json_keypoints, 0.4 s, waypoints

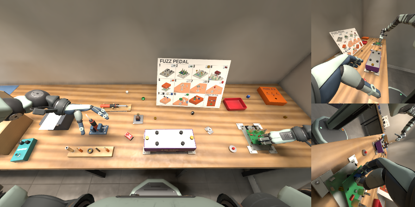R 356 -557 50, 29 5 -96, -13 99 1, 10, tips 14 28 104, 20 50 105, 4 53 105, -8 34 50. L 354 238 225, -56 -51 -66, -67 75 -1, 81, tips 13 10 103, 18 -89 104, 3 -89 105, -11 -90 102. Base. Head 0 52. Camera 129 -1 644, 62 0 -78, 0 -100 0
{"right": {"points": [320.8, -563.0, 164.3, 357.8, -571.8, 49.4, 353.9, -541.8, 49.9], "thumb": [13.9, 28.4, 103.7], "index": [20.1, 50.2, 105.0], "middle": [4.3, 52.5, 105.2], "ring": [-8.4, 33.7, 49.7]}, "left": {"points": [420.9, 298.3, 304.3, 320.6, 275.1, 224.7, 387.7, 200.2, 225.6], "thumb": [12.6, 10.3, 103.3], "index": [17.8, -89.0, 104.3], "middle": [3.3, -89.5, 105.3], "ring": [-10.6, -90.1, 102.1]}, "base": [0.0, 0.0, 0.000], "head": [0.000, 0.900]}

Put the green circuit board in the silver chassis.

{"right": {"points": [309.9, -561.7, 173.7, 353.6, -568.7, 61.7, 352.1, -548.4, 61.7], "thumb": [12.8, 43.4, 98.2], "index": [18.7, 43.5, 102.8], "middle": [4.3, 42.6, 100.9], "ring": [-8.4, 34.7, 48.0]}, "left": {"points": [420.8, 298.5, 304.3, 320.6, 275.3, 224.7, 387.6, 200.3, 225.6]}, "head": [-0.002, 0.899]}
